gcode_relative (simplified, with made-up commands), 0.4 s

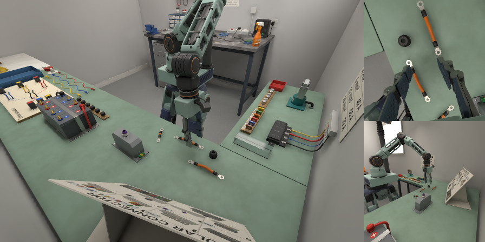R 393 367 953, 1 12 -99, 100 -5 1, 57. Base. Camera 779 624 1406, -60 -50 -62, -61 79 -4

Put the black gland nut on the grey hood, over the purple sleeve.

G91 G1 X-32.6 Y60.8 Z-17.3 A-6.7 B1.1 C12.8 S57.4
